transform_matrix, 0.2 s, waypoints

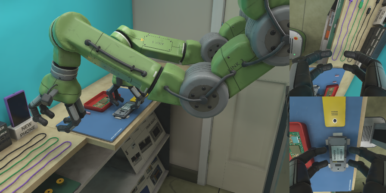R 454 -42 875, 0 0 -100, -100 0 0, 49, tips 19 -32 132, 18 32 131, -18 33 131, -18 -32 131. L 476 293 977, 32 8 -95, 90 28 32, 25, tips 18 21 131, 18 -21 131, -18 -20 131, -18 21 131. Camera 13 702 1325, 40 -81 -43, -90 -43 -2
right matrix: 0.002 -1.000 0.001 0.454 -1.000 -0.002 0.001 -0.042 -0.001 -0.001 -1.000 0.875; gripper: 0.049; thumb: 0.019 -0.032 0.132; index: 0.018 0.032 0.131; middle: -0.018 0.033 0.131; ring: -0.018 -0.032 0.131
left matrix: -0.288 0.904 0.316 0.476 0.957 0.279 0.076 0.293 -0.019 0.324 -0.946 0.977; gripper: 0.025; thumb: 0.018 0.021 0.131; index: 0.018 -0.021 0.131; middle: -0.018 -0.020 0.131; ring: -0.018 0.021 0.131

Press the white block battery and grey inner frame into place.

right matrix: 0.001 -1.000 0.000 0.454 -1.000 -0.001 0.000 -0.042 0.000 0.000 -1.000 0.877; index: 0.018 0.033 0.131; ring: -0.018 -0.033 0.131
left matrix: -0.288 0.904 0.316 0.475 0.957 0.279 0.076 0.293 -0.019 0.324 -0.946 0.977
